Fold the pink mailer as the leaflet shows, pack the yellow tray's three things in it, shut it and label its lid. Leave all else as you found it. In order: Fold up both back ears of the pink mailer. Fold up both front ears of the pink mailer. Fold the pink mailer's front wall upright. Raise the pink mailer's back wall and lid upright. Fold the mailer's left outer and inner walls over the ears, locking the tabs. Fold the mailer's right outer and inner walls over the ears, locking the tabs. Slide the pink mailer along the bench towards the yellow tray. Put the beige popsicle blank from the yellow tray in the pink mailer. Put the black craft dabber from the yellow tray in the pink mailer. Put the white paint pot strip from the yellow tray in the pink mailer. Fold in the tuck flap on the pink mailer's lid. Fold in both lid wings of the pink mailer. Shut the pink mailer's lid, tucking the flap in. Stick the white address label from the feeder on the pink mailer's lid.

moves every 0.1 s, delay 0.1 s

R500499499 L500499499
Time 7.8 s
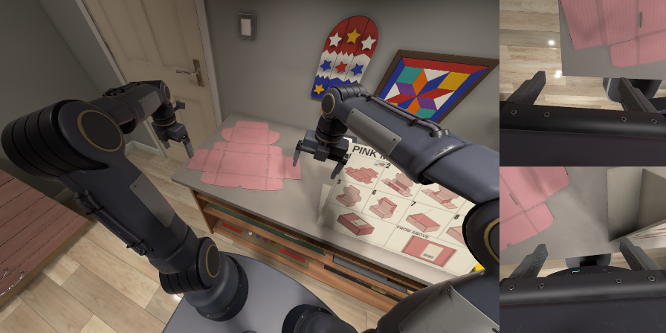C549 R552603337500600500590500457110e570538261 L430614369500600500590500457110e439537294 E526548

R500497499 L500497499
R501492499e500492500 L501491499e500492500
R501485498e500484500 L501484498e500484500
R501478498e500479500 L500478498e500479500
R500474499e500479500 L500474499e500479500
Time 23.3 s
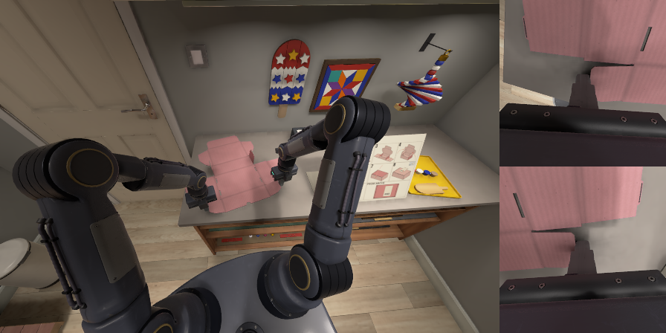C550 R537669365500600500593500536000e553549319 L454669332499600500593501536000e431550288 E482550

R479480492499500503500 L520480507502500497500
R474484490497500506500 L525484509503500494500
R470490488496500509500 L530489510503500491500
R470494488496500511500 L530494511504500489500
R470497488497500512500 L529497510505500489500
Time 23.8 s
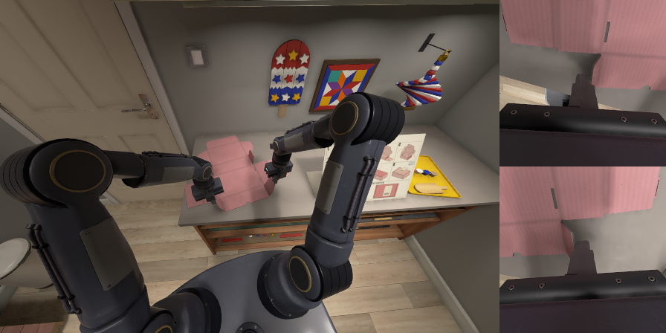C550 R526662360491600496593510536000e555546315 L465662337509600503593491536000e430549287 E482550

R473504488496500511500 L527504509504500489500
R475510489496500510500 L525510508504500489500
R478515491496500510500 L522515508504500489500
R482518493497500510500 L517518505504500490500
R487518494497500508500 L512518503504500492500
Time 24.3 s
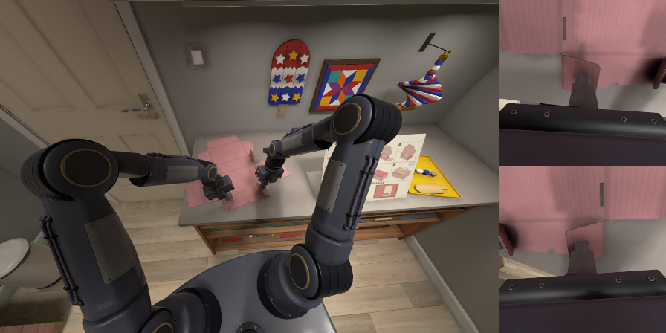C550 R513667355472595489589530534000e557551321 L478667342528595510589470534000e428556293 E482550

R493514496498500506500 L507514501503500495500
R497509497 L503509500501500497500
L501504499
R499496499500498500540 L500496499501502500540
R500484499502494501540 L499484499502506501540
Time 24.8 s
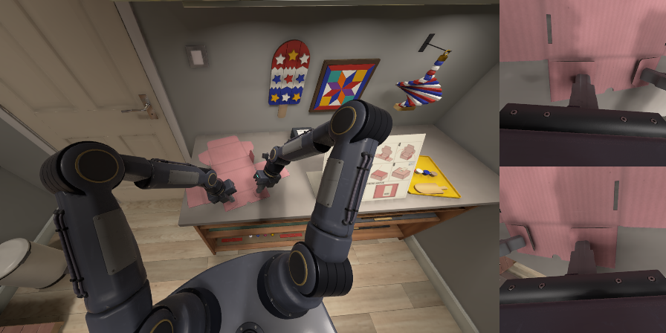C550 R510672354465593487586537534000e559555324 L481672343535593513587463533000e426559296 E482550

R503471500505487501540 L499473499505513502540e487492488
R507463500508478501540 L501468499508521503540e486492487
R509467501510471500540 L505474501510528504540
R512477502512467499540 L510487503511533505540
R514485503513465499540 L513499504511534506540
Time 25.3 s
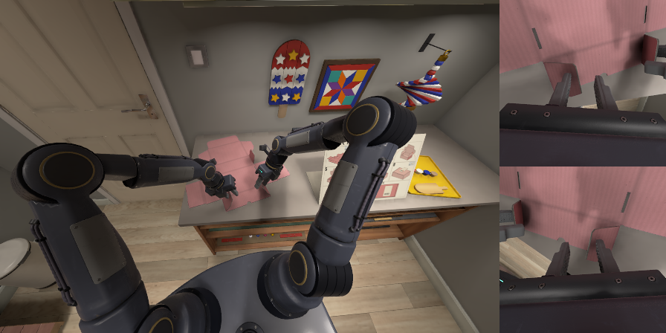C550 R513657355469594487567532567053e563548315 L482659343534593513594466495049e421556291 E482550

R514488503513465498500 L514502505512534506540
R513491502513464497500 L517503506512535506539
R511494501513464497500 L521507508511535505500
R508498501514465496500 L525512509509535504500
R506500501514465495500 L529515511508536504500
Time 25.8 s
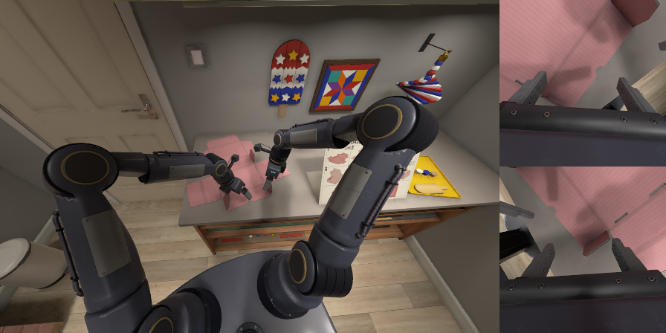C550 R520653357480598493511509599086e566546310 L492662347532594511573483434110e424565300 E482550

R505508500513468495500 L528518511507533503500
R504520500510475497500 L523520509506526503500
R502527499507484498500 L515521505504517502500
R501527499503493499500 L506520502502507501500
R499520498 L501516499501502500500
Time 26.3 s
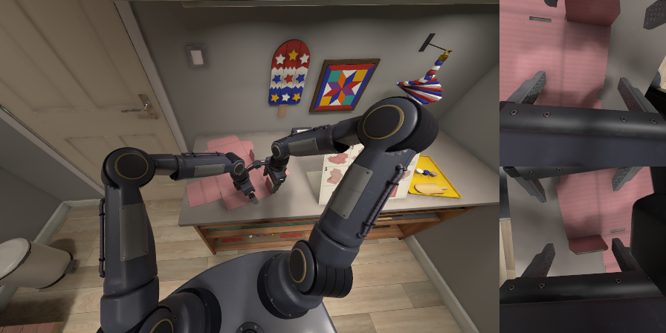C550 R522663357487599504465491593086e566548314 L504672352530595506534495406109e431577309 E482550

R500509499
hold
hold
hold
hold
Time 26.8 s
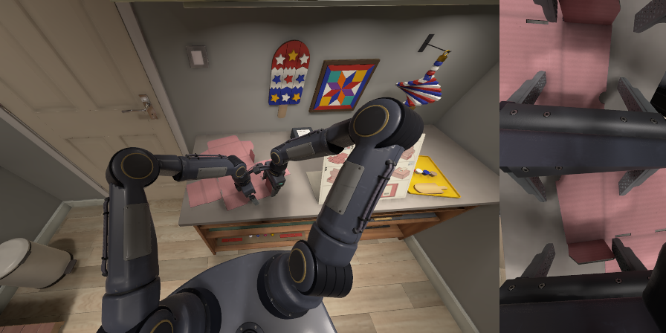C550 R522665358487599504465491593086e565549316 L504673353529595509534498406109e432576310 E482550

hold
R500499500
hold
R500499500
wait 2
R500501511500499500500
R499502522500498500500
R498499521
R496493513500500499500
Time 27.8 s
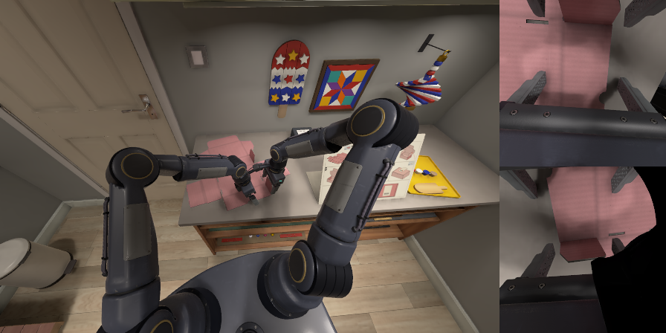C550 R522666364487599503463492593087e565552320 L504673353529595509534498406109e432576309 E482550

R494487512502500498500
R493485514503500498500
R492484518503500497500
R490485522503500497500
R487488527503500496500
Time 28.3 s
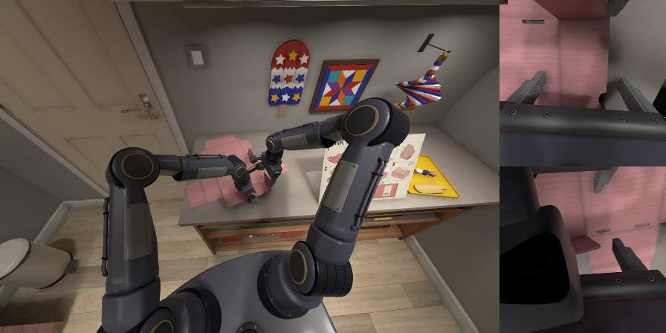C550 R519659370492600504463493593088e561551321 L503673354529595510534499406110e432576310 E482550

R486492531503500496500
R486499531500500496500e486517522
R488506528496500497500
R491509522497500498500
R494508515 L501508495
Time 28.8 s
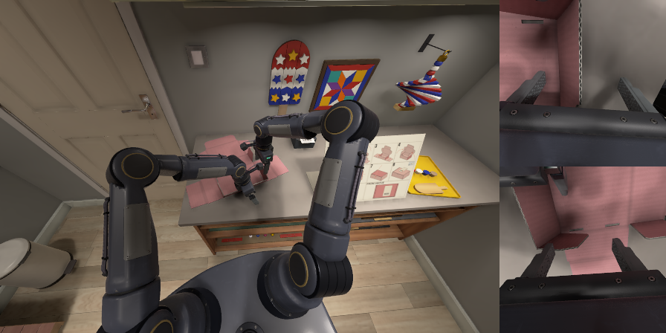C550 R513656384500600499462501593086e554560331 L504673354530595510534499406110e432576309 E482550

R497506507 L502499500495499499500
L503489507495498498500
R500504500 L499486519
L491492527e493517507
L486500531e495522509
